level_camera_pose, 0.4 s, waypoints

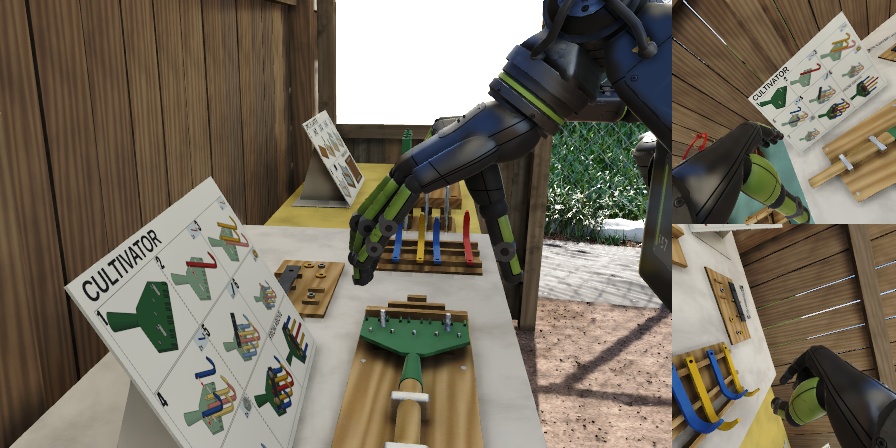R 199 253 1271, -37 80 47, -92 -27 -28, 11, tips 15 29 124, 15 65 125, 6 43 74, -10 40 66, -22 39 59. L 83 178 480, 0 100 0, 99 0 -16, 96, tips 15 12 123, 21 -106 124, 4 -106 125, -13 -107 122, -28 -104 102. Base. Camera 451, 0 28 96, 100 1 0
R550563568463580547408473472011t500500500i500500500m500500500r500500500l500500500 L521544370500600500599500484096t500500500i500500500m500500500r500500500l500500500 B500500500

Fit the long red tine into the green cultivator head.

R566581569498595532401494512011r500500499
